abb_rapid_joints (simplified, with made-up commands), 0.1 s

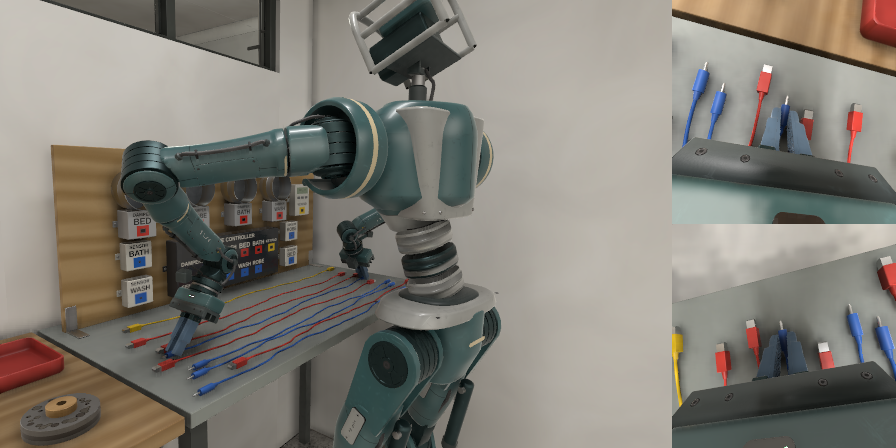R joints 69 44 -105 88 -132 85 -42, 471 -358 816, 11 -56 -82, -98 -19 0, 11. L joints 77 59 -124 110 -126 86 -13, 319 406 816, -11 57 -82, 98 19 0, 11. Torso joints 452. Base. Camera -494 762 1188, 70 -70 -13, -71 -71 2
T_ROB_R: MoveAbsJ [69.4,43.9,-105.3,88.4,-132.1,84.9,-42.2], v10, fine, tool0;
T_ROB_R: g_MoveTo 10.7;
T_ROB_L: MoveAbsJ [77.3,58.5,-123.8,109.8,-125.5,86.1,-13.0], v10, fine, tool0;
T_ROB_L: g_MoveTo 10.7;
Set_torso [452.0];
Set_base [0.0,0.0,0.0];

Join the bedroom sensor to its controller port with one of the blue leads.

T_ROB_R: MoveAbsJ [70.4,44.5,-105.1,90.2,-131.8,86.1,-42.5], v80, fine, tool0;
T_ROB_R: g_MoveTo 0.0;
T_ROB_L: MoveAbsJ [78.5,59.3,-123.3,111.4,-124.8,87.5,-13.3], v80, fine, tool0;
T_ROB_L: g_MoveTo 0.1;
Set_base [-0.1,0.0,0.0];
